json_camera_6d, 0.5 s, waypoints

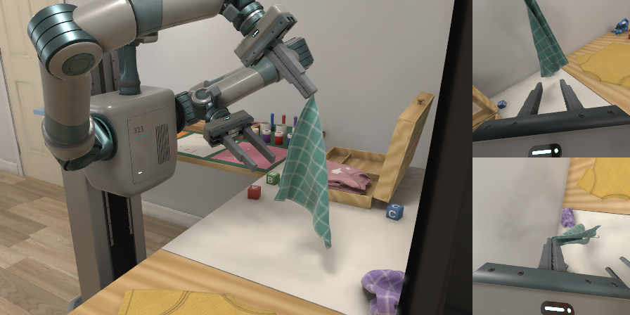R 143 -133 820, 61 79 -11, -60 55 59, 1. L 62 9 1004, 58 61 -54, -81 36 -47, 47. Base. Camera 549, -1 -94 -33
{"right": {"position": [0.143, -0.133, 0.820], "rotation": [-0.518, 0.292, -0.804, -0.600, 0.545, 0.585], "gripper": 0.001}, "left": {"position": [0.062, 0.009, 1.004], "rotation": [0.095, -0.709, -0.699, -0.808, 0.355, -0.470], "gripper": 0.047}, "base": [0.000, 0.000, 0.000]}

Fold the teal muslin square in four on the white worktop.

{"right": {"position": [0.142, -0.133, 0.819], "rotation": [-0.518, 0.293, -0.804, -0.599, 0.546, 0.585], "gripper": 0.000}, "left": {"position": [0.038, 0.016, 0.969], "rotation": [0.170, -0.848, -0.502, -0.722, 0.240, -0.649], "gripper": 0.050}, "base": [0.000, 0.000, 0.000]}
